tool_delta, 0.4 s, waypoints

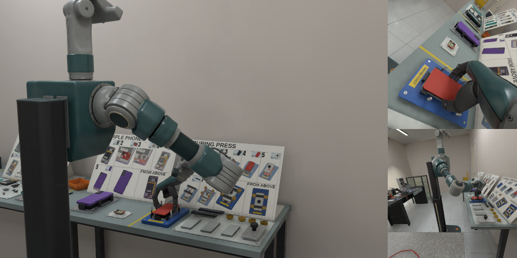R -110 522 1465, 0 100 0, -91 0 42, 53, tips 15 12 125, 24 80 125, 6 80 125, -10 43 56, -22 41 51. Base. Camera 561, 0 14 99, 100 0 0

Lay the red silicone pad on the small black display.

R499501511500500500485t501514499i499493500m500493499r500500500l500500500 B500500500
